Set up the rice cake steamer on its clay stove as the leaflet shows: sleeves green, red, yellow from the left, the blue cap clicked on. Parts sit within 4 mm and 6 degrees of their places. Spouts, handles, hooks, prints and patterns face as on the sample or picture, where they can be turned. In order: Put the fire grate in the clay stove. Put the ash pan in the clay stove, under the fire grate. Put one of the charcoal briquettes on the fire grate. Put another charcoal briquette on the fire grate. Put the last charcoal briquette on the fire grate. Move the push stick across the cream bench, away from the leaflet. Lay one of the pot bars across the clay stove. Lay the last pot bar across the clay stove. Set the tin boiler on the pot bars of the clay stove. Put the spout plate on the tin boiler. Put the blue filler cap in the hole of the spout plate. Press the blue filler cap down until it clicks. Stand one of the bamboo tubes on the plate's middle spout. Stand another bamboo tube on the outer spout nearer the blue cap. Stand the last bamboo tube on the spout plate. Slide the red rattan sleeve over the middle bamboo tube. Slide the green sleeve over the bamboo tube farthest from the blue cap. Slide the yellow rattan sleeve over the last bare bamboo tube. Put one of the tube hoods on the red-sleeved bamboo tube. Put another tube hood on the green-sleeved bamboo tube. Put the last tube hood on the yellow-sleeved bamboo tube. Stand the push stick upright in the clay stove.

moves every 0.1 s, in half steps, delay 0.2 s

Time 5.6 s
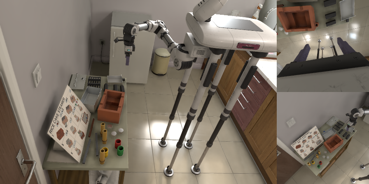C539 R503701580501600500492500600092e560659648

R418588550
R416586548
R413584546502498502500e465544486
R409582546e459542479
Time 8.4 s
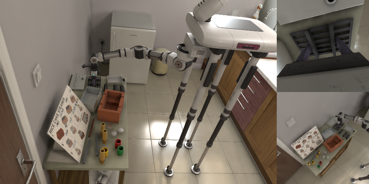C539 R442777613500600499490501599074e530701623

hold
R500498500500500500493
R500488500500500500504
R500472500
R498442500
R500414496500502502500e503456518
R512390479e512442529
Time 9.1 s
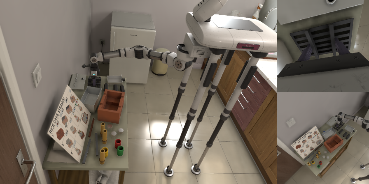C539 R442772613500600499490501599074e531699624

R525386458500504498500e514440527
R539400433498504496500e514450523
R550422415498506496500e513462519
R557442400498508496500e509472513
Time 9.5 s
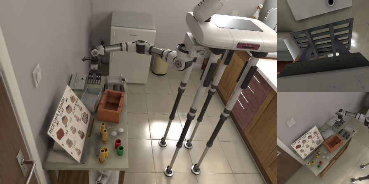C539 R445754607500600499492501600074e533688629

R562456394496510496500e502482504
R562468390496510496500e500490500
R564476388496508496500e494494494
R566484386496508494500e487498485
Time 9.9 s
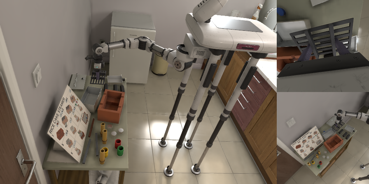C539 R458743584503600498499502600074e534684631

R564484386496508494500e483496481
R564484386496510496500e480498475
R564484386496508496500e476496470
R564488388496508496500e474498466
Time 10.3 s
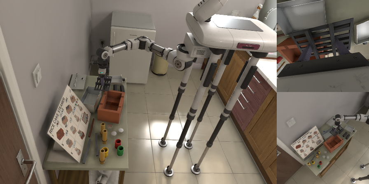C539 R470741564506600496504504600074e531683628

R562494392496506496500e471504458
R553508405e476510464
R541522427498502498500e480512469
R525528460
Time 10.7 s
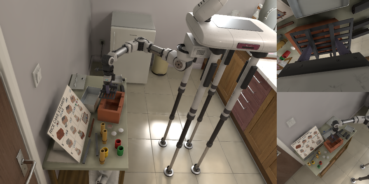C539 R482740541509599494510506599074e526684620

R511524485
R502512498
hold
hold
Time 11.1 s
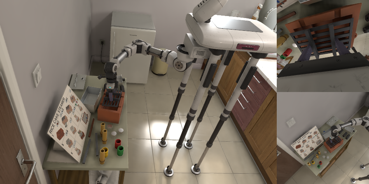C539 R487746534510599493511506599074e524687617

R500494500
hold
R498498500
R498502502500500502500
R498508502
R500510502
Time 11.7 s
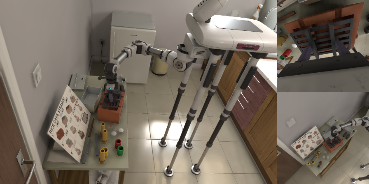C539 R486747534509599493510506599074e524687617

R498508504
R496506506502500502500
R496508506504500506500
R500512500505500508500
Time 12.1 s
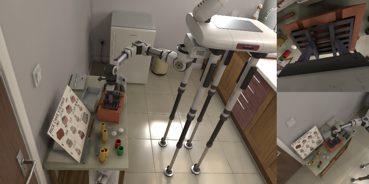C539 R486750535508599493511506599074e525689618

R502518498507500511500
R504528496509500511500
R504540498505500508500e498510496
R502546500e498518494
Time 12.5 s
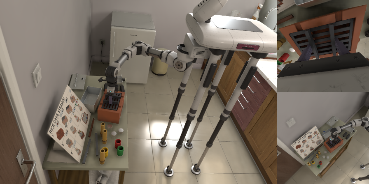C539 R486754535502600498510502599074e524689617

R500542502e502520500
R500532500e498516494
R500516500e500510498
R502508500500500500510e500502500
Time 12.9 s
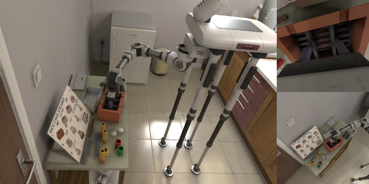C539 R486764534500600499510501599074e524693616

R502500500500500500508
hold
hold
hold
